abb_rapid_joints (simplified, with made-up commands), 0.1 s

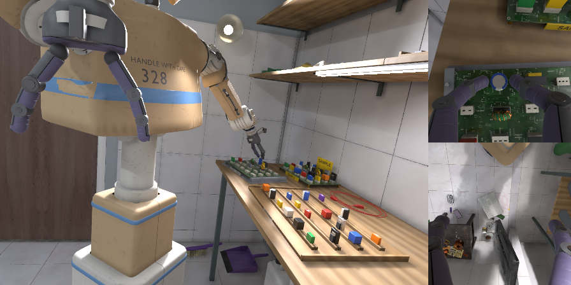R joints 150 59 -121 143 -81 34 129, 241 -341 1140, 0 0 -100, 76 64 0, 126, tips 0 -74 146, 0 74 147. L joints 22 37 105 63 18 -74 16, 93 830 877, 31 41 -86, 80 -60 0, 26, tips 0 21 145, 0 -22 146. Torso joints 590. Base. Camera 546 -554 1204, -47 86 -19, 86 49 11
T_ROB_R: MoveAbsJ [150.2,59.2,-121.2,143.2,-80.8,34.2,128.5], v10, fine, tool0;
T_ROB_R: g_MoveTo 126.1;
T_ROB_R: Set_thumb [0.0,-74.4,146.1];
T_ROB_R: Set_index [0.0,73.7,146.7];
T_ROB_L: MoveAbsJ [22.3,36.9,104.9,63.0,18.1,-73.9,15.6], v10, fine, tool0;
T_ROB_L: g_MoveTo 26.1;
T_ROB_L: Set_thumb [0.0,21.0,144.9];
T_ROB_L: Set_index [0.0,-21.7,146.3];
Set_torso [590.0];
Set_base [0.0,0.0,0.0];

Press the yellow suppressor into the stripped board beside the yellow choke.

T_ROB_R: MoveAbsJ [150.2,59.2,-121.2,143.2,-80.8,34.1,128.4], v10, fine, tool0;
T_ROB_R: Set_index [0.0,73.6,146.8];
T_ROB_L: MoveAbsJ [22.4,34.9,99.7,70.8,21.5,-80.2,16.8], v400, fine, tool0;
T_ROB_L: g_MoveTo 32.4;
T_ROB_L: Set_thumb [0.0,26.0,145.9];
T_ROB_L: Set_index [0.0,-25.7,146.3];
Set_base [-0.1,-0.1,0.0];
